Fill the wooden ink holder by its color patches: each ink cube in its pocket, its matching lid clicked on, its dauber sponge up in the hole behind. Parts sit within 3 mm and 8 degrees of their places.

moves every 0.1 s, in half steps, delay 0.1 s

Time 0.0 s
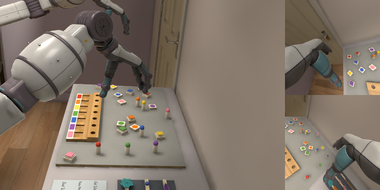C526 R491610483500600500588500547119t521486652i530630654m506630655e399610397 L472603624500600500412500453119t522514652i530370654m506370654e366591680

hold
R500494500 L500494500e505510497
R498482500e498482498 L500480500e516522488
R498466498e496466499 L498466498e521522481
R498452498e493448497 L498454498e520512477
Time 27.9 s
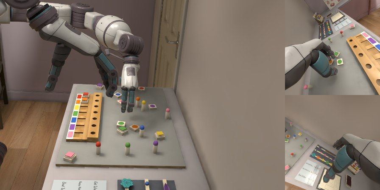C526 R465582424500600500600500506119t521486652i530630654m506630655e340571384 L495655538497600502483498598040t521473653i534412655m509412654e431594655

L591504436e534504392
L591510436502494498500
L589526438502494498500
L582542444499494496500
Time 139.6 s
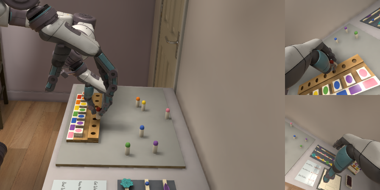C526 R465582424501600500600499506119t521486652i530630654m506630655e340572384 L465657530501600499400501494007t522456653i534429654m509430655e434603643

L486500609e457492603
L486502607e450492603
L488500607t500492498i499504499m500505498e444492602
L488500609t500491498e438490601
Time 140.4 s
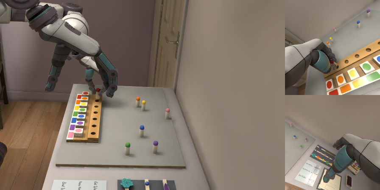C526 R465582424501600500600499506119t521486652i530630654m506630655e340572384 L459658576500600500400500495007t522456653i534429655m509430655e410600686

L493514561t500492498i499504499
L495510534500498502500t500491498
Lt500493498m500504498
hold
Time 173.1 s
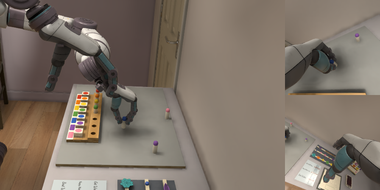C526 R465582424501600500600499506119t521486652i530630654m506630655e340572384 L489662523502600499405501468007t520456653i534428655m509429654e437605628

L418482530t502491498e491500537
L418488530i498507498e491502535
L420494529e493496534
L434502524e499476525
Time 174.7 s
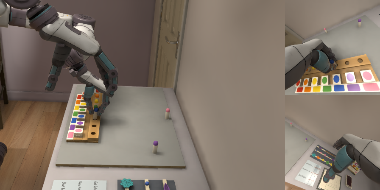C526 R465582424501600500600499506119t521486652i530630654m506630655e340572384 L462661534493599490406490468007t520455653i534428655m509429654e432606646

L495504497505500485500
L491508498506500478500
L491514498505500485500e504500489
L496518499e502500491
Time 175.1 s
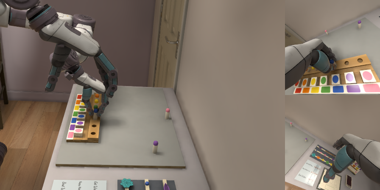C526 R465582424500600500600500506119t521486652i530630654m506630655e340571384 L461663534503600493405500468007t520455653i534428655m509429654e433606644

L500512498
hold
hold
hold
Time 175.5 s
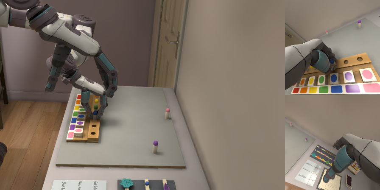C526 R465582424500600500600500506119t521486652i530630654m506630655e340571384 L461665534505600494405503468007t520455653i534428655m509429654e433606643

L500502500t501495499i499504499m500501500
Lt501500500i500501500m500501500
Lt500501500i500499500m500499500
hold
Lt500501500i500499500m500498500
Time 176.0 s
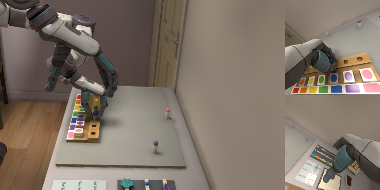C526 R465582424500600500600500506119t521486652i530630654m506630655e340572384 L461665534505600494405503468010t520457654i534427655m509429654e433606643

L500496500i500499500m500498500
L500478500t500505500i500495500m500494500
L502458500t501507500i499492499m500492500
L514452491i500495499m500494500
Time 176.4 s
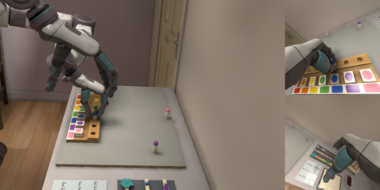C526 R465582424500600500600500506119t521486652i530630654m506630655e340572384 L461662534505600494405503468017t520460654i534423655m509424654e433605643

L532460477e511472477
L556478457e516476458
L578492444e517486445
L587500438e515494437
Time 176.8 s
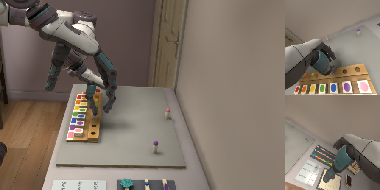C526 R465582424501600500600499506119t521486652i530630654m506630655e340571384 L469655527505600494405503468025t521465654i534420654m509420654e435600639

L589500438e514494434
L589498438e512494430
L587500438e510496430
L589500436e508496423
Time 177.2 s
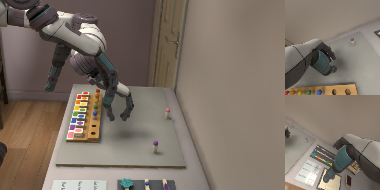C526 R465582424500600500600500506119t521486652i530630654m506630655e340571384 L488655514504600495405502468025t521465654i534420654m509419654e438599624

L589506436e505498419
L589506436e502498416
L589508438e498500413
L586510441e495502409
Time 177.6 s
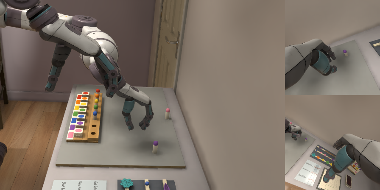C526 R465582424500600500600500506119t521486652i530630654m506630655e340571384 L507656501504600495405502468025t521465654i534420654m509419654e440598607

L580508444e491500408
L560508456505500503500
L540504469510500508500
L519504484
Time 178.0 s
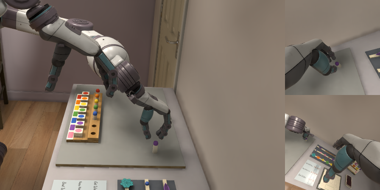C526 R465582424500600500600500506119t521486652i530630654m506630655e340571384 L521658490501600497405500468025t521465654i534420654m509419654e438597587

L507502494504500499500
hold
L500500502
hold
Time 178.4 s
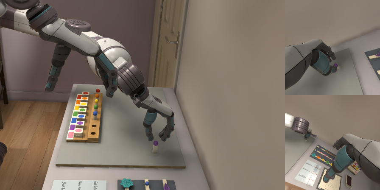C526 R465582424500600500600500506119t521486652i530630654m506630655e340571384 L523658489500600500405500468025t521465654i534420654m509419654e436596579

hold
hold
L500502500
hold
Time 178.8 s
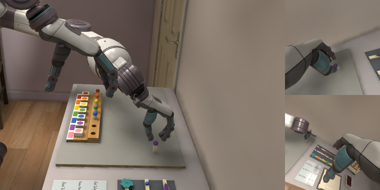C526 R465582424500600500600500506119t521486652i530630654m506630655e340571384 L523658489500600500405500468025t521465654i534420654m509419654e436597579

hold
hold
L498514498
L496528499500502500500
L498538500
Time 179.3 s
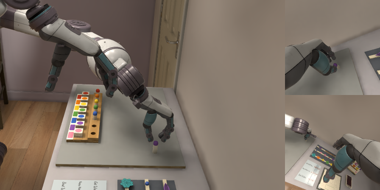C526 R465582424501600500600499506119t521486652i530630654m506630655e340571384 L522660489500600500405500468025t521465654i534420654m509419654e436597579

L500536502
L500530500
L500520498
hold
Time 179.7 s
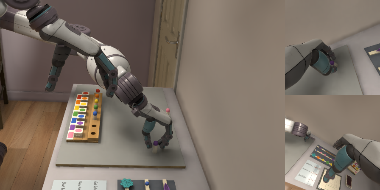C526 R465582424500600500600500506119t521486652i530630654m506630655e340572384 L522667489500600500405500469025t521465654i534420654m509419654e435602579

hold
hold
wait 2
L500500502
hold
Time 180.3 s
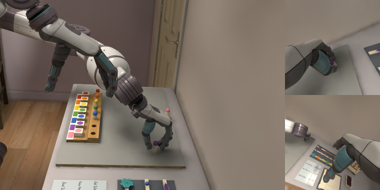C526 R465582424500600500600500506119t521486652i530630654m506630655e340571384 L522667489500600500405500469025t521465654i534420654m509419654e435602579

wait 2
Lt500495499i500503500m500503500
Lt500493499i500504500m500504500
Lt500494500i500505500m500504500
Li500505500m500504500
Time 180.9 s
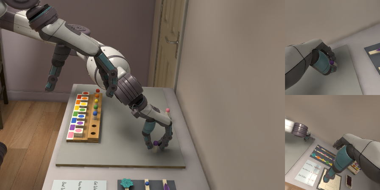C526 R465582424501600500600499506119t521486652i530630654m506630655e340572384 L522667489500600500405500469019t521461653i534422654m509422654e435602579

Lt500497500i499505500m500504500
Lt500496500i499505500m500504500
Lt500501500i500501500m500504500
Lt500501500m500504501
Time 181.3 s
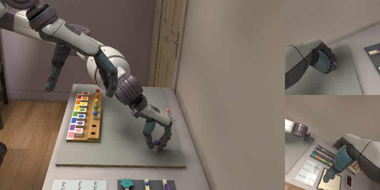C526 R465582424501600500600499506119t521486652i530630654m506630655e340571384 L522667489500600500405500469010t521457653i534427655m509427654e435602579

L500500500t500497499i500502499m500499500
Lt501492498i499504499m500500499
Lt501491498i499504499m500501498
hold
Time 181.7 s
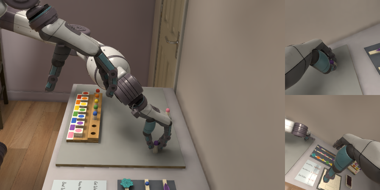C526 R465582424500600500600500506119t521486652i530630654m506630655e340571384 L522667489500600500405500469009t521457653i534428655m509428654e435602579

L493498504i499505499m500503499
L478494511e509492531
L458488523e514490554
L434484535t501493498i499505498e514496577
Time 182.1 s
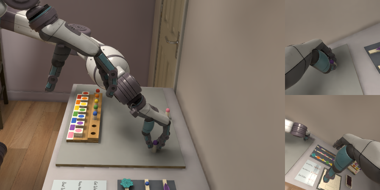C526 R465582424500600500600500506119t521486652i530630654m506630655e340572384 L520667490500600500405500469008t521456653i534428655m509428654e436602582

L419482542t501492498e514498583
L413484543t501491497i499506498m500503498e509496582
L413482543e506496574
L413482543e504494567
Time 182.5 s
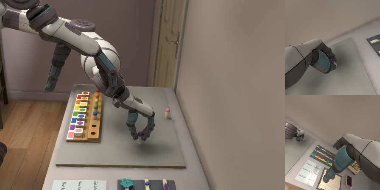C526 R465582424501600500600499506119t521486652i530630654m506630655e340572384 L505663498501600500405501469008t521456653i534428655m509428654e439601599

L413484543e501498563
L413484543501498504500e500500555
L413486543e497500554
L413490543e497502552
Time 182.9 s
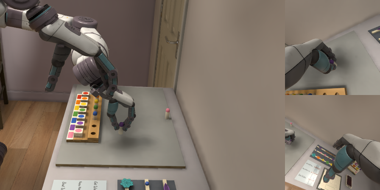C526 R465582424501600500600499506119t521486652i530630654m506630655e340572384 L487660507501600499405501469008t521456653i534428655m509428654e439600613

L415496543e495504546
L417502540e495510542
L431506533e493512536
L452514525e494512522
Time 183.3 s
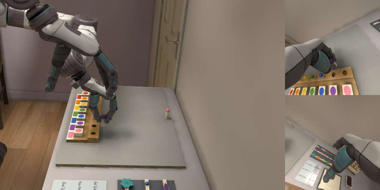C526 R465582424501600500600499506119t521486652i530630654m506630655e340572384 L469658516501600499405501468008t521456653i534428655m509428654e438601624

L472512514
Lt502493498i499505498m500503499
Lt502494499m500502500
hold
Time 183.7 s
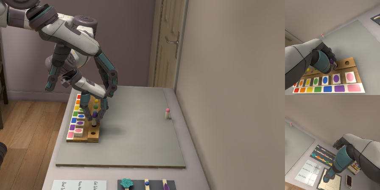C526 R465582424501600500600499506119t521486652i530630654m506630655e340572384 L462660520500600500405500468008t521456653i534428655m509428654e437603627

L500500500i499504499
L502502502495500505500
L505504505489500515500
L508506507487500515500
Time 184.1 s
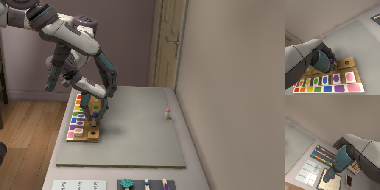C526 R465582424501600500600499506119t521486652i530630654m506630655e340571384 L462660520498600499405498468008t521456653i534428655m509428654e437603627

L505508503t501493498i499505498
L500508500
L500504500501500496500m499503498
L498504498504500489500
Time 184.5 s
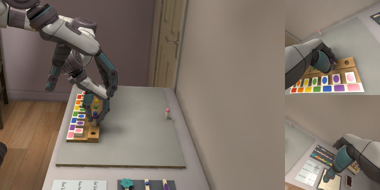C526 R465582424501600500600500506119t521486652i530630654m506630655e340571384 L463662520492599493406490469008t521456653i534428655m509428654e436607631

L493506497506500480500
L491510498506500480500
L493516497e502500491
L498516498e501500494
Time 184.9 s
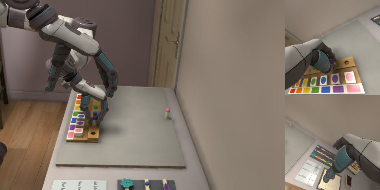C526 R465582424500600500600500506119t521486652i530630654m506630655e340571384 L462663520503600496405501469008t521456653i534428655m508429653e436606629

Lm500501500
L500502500
hold
hold
